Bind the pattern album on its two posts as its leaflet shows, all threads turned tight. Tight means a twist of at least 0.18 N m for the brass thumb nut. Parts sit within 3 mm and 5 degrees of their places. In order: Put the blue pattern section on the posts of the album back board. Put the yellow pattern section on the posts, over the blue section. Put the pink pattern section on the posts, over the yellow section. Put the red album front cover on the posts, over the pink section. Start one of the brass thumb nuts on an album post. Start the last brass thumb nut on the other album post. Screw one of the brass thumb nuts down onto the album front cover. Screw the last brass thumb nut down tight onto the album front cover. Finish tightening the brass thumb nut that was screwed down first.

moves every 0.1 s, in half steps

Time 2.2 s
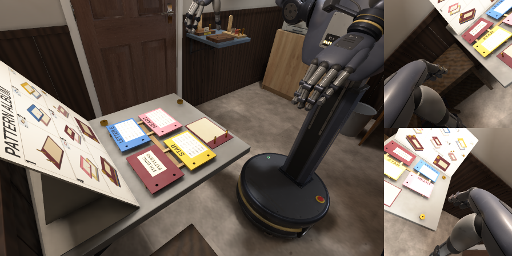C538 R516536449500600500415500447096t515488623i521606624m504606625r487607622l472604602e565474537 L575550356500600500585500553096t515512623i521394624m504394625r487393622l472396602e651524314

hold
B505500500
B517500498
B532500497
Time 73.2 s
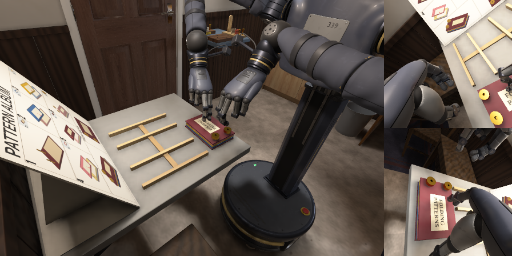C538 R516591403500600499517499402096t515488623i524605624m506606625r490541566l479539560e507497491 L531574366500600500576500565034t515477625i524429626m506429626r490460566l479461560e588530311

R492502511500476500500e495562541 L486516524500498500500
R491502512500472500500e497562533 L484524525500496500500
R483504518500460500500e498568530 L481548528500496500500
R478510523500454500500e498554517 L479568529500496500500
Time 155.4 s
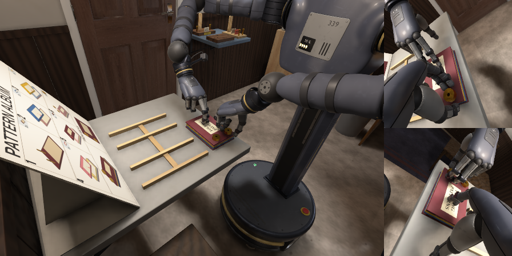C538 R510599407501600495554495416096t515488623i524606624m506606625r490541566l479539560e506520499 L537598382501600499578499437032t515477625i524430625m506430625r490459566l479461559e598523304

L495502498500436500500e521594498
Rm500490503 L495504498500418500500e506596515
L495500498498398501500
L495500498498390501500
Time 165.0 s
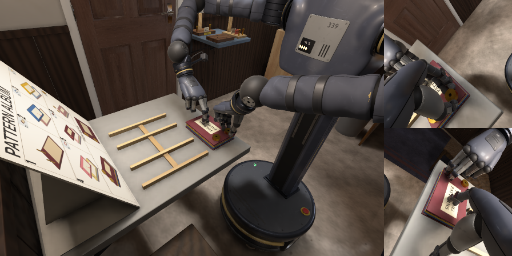C538 R510599407501600495554495416096t515488623i524606624m506606625r490541566l479539560e506520499 L536598382500600500525500403017t515470624i524437626m505437624r490457556l478458551e594523306

L497502499499592498500t502478492i498512496m500507497
L499504498499606498500
L500504500500610500500t501480494i498512496m501506498
L498502501500610500500
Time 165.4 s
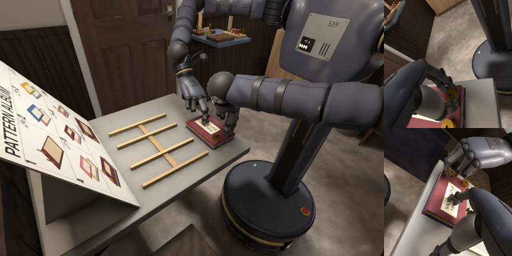C538 R510599407501600495554495416096t515488623i524606624m506607625r490541566l479539560e506520499 L536598382500600500450500414017t517470624i524437626m506438624r490457556l478458551e584535316

L500502500499612498500t500479493e429496579
L499502498499612498500t498478492e437478577
L499502498497608499500e443474576
L499502498498574501500t494479492
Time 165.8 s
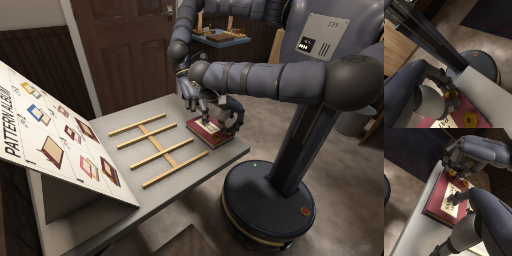C538 R510599407501600495554495416096t515488623i524606624m506607625r490541566l479539560e506520499 L536598382500600500403500474017t521470624i524438626m506439624r490457556l478458551e571532332

L497502499498532501500
L498502496t492479492
hold
Lt493482495i499510497m500503499
Lt497492498i499504499m500501499
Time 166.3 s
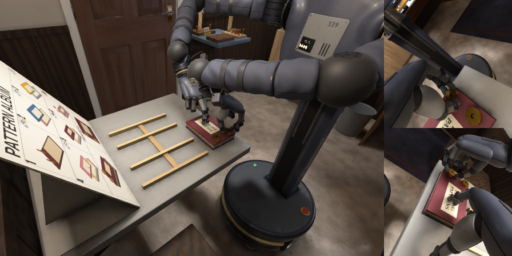C538 R510599407501600495554495416096t515488623i524606624m506607625r490541566l479539560e506520499 L536598382500600500402500481017t521470624i524438626m506439624r490457556l478458551e569532334

L498502496500498500500t500501500i500499500m500499500
L498502496500468500500t500502500i500498500m500498500
Rm499489502 L498504496498428501500t500503500i500497500m500497500e528508455
L498504496498408501500t499503500i500496500m500496500
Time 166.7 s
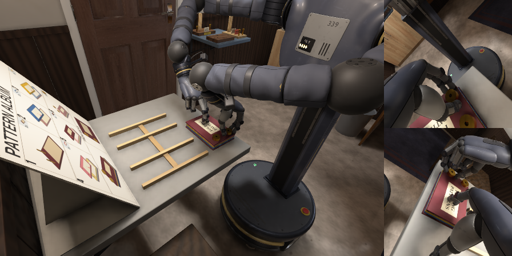C538 R510599408501600495554495416096t515488623i524606624m506607625r490541566l479539560e506520499 L536598382500600499414500448023t521474625i524435626m506436624r490457556l478458551e573533330

L498502496500402500500t497504500i500494500m500494501r500500503l501502502e551502431
L496500497500402500500t496503500m500495501r500501504l501502503
Rm499490503 L495500498500402500500t496502500m500496501r500503504l501502506e563494432
L497502499501402502500t497500500r500502505
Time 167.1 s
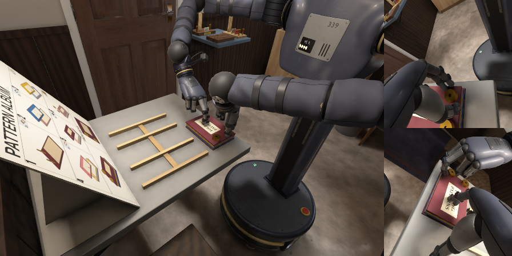C538 R510599407501600495554495416096t515488623i524606624m506606624r490541566l479539560e506520499 L536598382500600499471499404032t517477625i524430626m506430625r490460560l479461556e584533315

L496502497501402502500r500500504l500501503e563478443
Rm500490504 L496500497501412502500r500500504l500500502
L497502499501424502500t499500500l500500502e531456474
L497502499500434500500r500500502e516444484
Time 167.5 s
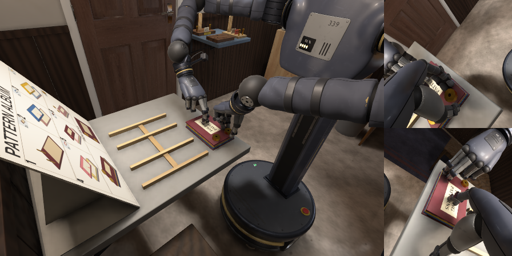C538 R510599407501600495554496416096t515488623i524606624m506606625r490541566l479539560e506520499 L536598382500600499533499406032t516477625i524429626m506430625r490460565l479461559e595526306

L497500499502458499500
hold
hold
Rm499489503
Lt500495500i500505500m500505500
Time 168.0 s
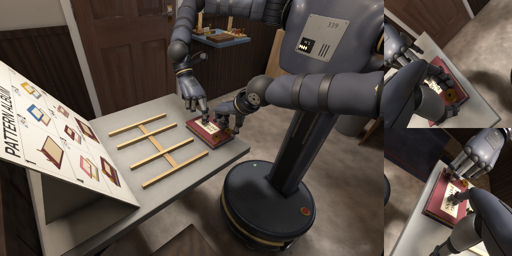C538 R510599407501600495554495416096t515488623i524606624m507607625r490541566l479539560e506520499 L537598382500600500545500411032t515477625i524430626m506430625r490460566l479461559e595521305

L495502498t500494500i500506500
Lt500494500i500506500m500505500
Lt500495500i500506500m500505500
Rm499489502 L494502497500502500500t500498499i500502499m500501499
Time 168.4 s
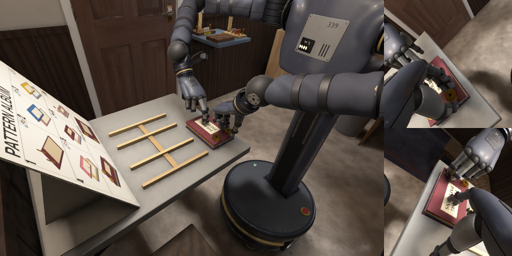C538 R510599407501600495554495416096t515488623i524606624m506607625r490541566l479539560e506520499 L536598382500600500545500410021t515471625i524436626m506435626r490460566l479461559e595521306

Lt500491497i499505498m500504498r500500499l500500499
Lt501483494i498508497m500507497r500500497l501500497
L496502497t501481494i498510497m500508497
Lt501480494i498511497m500508497r500500497
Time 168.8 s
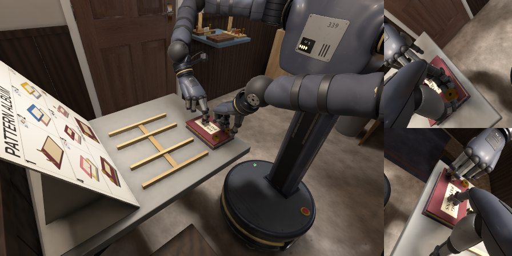C538 R510599407501600495554495416096t515488623i524606624m506606625r490541566l479539560e506520499 L536598382500600500544500410018t516469624i524436625m506437625r490460563l479461557e595522306

Lt501481494r500500497l500500498
Rm500490503 Ll500500498
L496502500500502500500r500500497l500499498
L496502500500508500500r499500497l501499498
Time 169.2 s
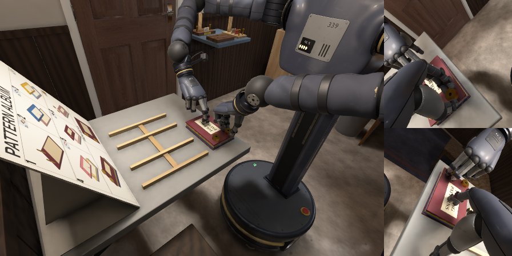C538 R510599407501600495554495416096t515488623i524606624m506606625r490541566l479539560e506520499 L536598382500600500543500410017t516469624i524436625m506437625r491460560l479461554e595522306

L495502498500534500500e499544503
L496502500500564500500r500499498l500499498e490578515
Rm500490504 L497502499502564499500
L499502498502536499500t496481493m500506497r500499498
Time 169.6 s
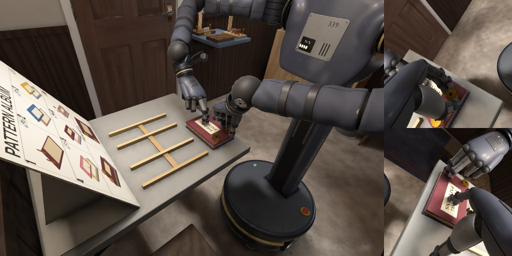C538 R510599407501600495554496416096t515488623i524606624m507607625r490541566l479539560e506520499 L536598382499600500509500400017t521469624i523435626m506439624r490459558l479459552e594533308

L500502500i499513496m500505498r499499499l500499499
Lt492482493
Rm499489503
Rm499489503 Lt495490497i499507498m500503499
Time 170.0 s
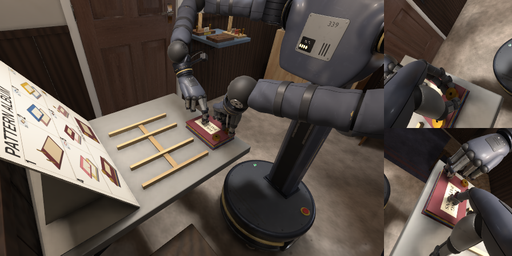C538 R510599407501600495554495416096t515488623i524606624m507607626r490541566l479539560e506520499 L536598382499600500505500400017t521469624i524435626m506439624r490458557l478458551e593534308

Lt500499500i499501500m500501500
L499502498499500498500t501501500i499498500m500499500
Rm499489502 L499502498t500503500i499497500m501497500
Lt499504500i500496500m501496500
Lt498507500i500493500m501492500r500500502l500501501
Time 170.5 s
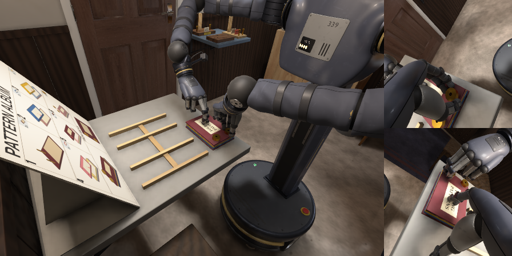C538 R510599407501600495554495416096t515488623i524606624m506607625r490541566l479539560e506520499 L536598382500600500505500400023t522472624i523432626m506435625r490458557l478458551e593533308

Rm499489503 Lt496507500m500490500l501503503
Lt495505500m500492500r500501506l500501503
Li500499499m500497500r500501504l501501506
L496494500500498500500t497501500
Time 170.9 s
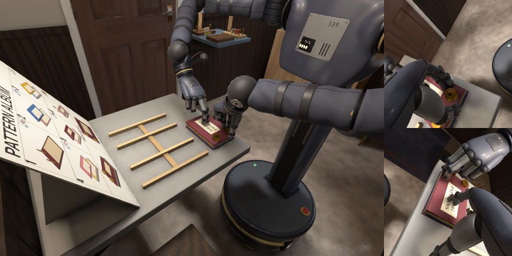C538 R510599407501600495554495416096t515488623i524606624m506606625r490541566l479539560e506520499 L536598382500600500505500400037t517479624i524426626m506426625r490459562l478460555e593533308

L495480498500496500500t498501500r500500502l501501504
L489472492500488500500r500500502l500500502
L473480480500474500500r500500502
L460490472500464500500r500500502
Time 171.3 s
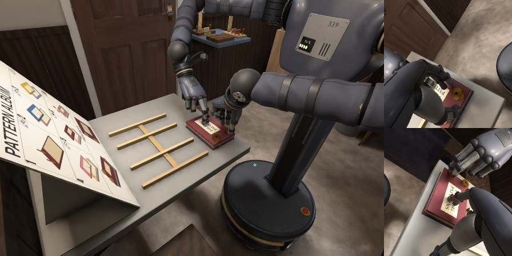C538 R510599407501600495554495416096t515488623i524606624m506606625r490541566l479539560e506520499 L535594381500600500512500401038t515479624i524426625m506427625r490459564l479461559e594531307

L455498467500456500500r500500502e510482490
L460506472500456500500e506486494
L471518479500462500500e508490493
L482526487500472500500
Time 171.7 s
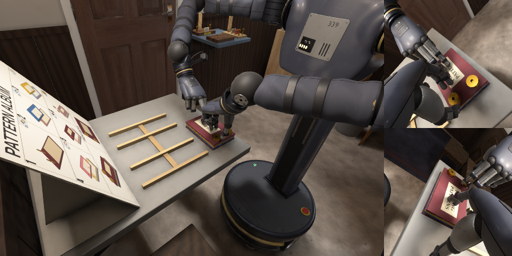C538 R510599407501600495554495416096t515488623i524606624m506607625r490541566l479539560e506520499 L526593375500600500542500409038t515479624i524426625m506427625r490459566l478461559e596528306

L492526493500486500500
L495518498
hold
L497504499
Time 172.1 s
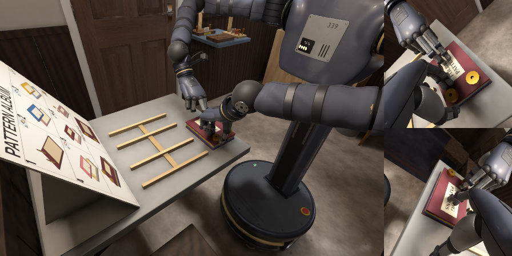C538 R510599407501600495554495416096t515488623i524606624m506606625r490541566l479539560e506520499 L525598374500600500551500414038t515479624i524426625m506427625r490459566l478461559e596529306

hold
hold
Lt500493500i500507500m500506500
Lt500489500i500511500m500511500
L497500499t500489500i500511500m500511500
